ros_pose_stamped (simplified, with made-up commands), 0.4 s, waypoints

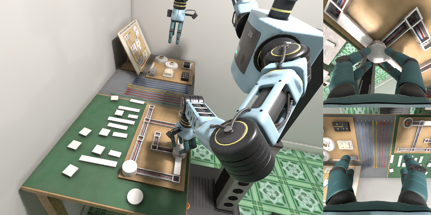R 390 -264 361, 0 0 -100, 0 100 0, 112, tips 19 -66 131, 19 66 131, -19 66 131, -19 -66 131. L 275 193 63, 0 0 -100, 69 -72 0, 28, tips 18 23 130, 19 -21 129, -19 -20 130, -19 20 129. Base. Camera 340 716 658, 6 -79 -62, -98 -15 10
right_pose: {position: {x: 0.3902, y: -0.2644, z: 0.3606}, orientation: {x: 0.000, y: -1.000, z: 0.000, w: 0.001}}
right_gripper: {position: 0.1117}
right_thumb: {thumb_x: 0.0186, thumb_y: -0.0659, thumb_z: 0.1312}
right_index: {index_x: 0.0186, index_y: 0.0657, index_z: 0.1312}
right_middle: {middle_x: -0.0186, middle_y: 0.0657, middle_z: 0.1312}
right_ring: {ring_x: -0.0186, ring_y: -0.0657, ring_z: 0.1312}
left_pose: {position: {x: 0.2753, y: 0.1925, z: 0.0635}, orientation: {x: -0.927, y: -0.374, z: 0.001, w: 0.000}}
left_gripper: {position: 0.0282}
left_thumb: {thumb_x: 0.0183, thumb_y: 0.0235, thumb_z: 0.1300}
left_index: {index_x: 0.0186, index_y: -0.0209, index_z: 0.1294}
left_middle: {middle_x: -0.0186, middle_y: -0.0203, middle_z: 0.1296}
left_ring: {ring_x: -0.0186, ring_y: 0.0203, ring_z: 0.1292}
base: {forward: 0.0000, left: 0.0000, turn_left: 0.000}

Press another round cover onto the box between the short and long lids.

right_pose: {position: {x: 0.3907, y: -0.2645, z: 0.3604}, orientation: {x: 0.000, y: -1.000, z: -0.001, w: 0.001}}
left_pose: {position: {x: 0.2756, y: 0.1928, z: 0.0624}, orientation: {x: -0.927, y: -0.375, z: 0.001, w: 0.001}}
left_gripper: {position: 0.0184}
left_thumb: {thumb_x: 0.0184, thumb_y: 0.0175, thumb_z: 0.1300}
left_index: {index_x: 0.0186, index_y: -0.0144, index_z: 0.1297}
left_middle: {middle_x: -0.0186, middle_y: -0.0136, middle_z: 0.1299}
left_ring: {ring_x: -0.0186, ring_y: 0.0143, ring_z: 0.1295}
base: {forward: 0.0000, left: 0.0001, turn_left: 0.000}
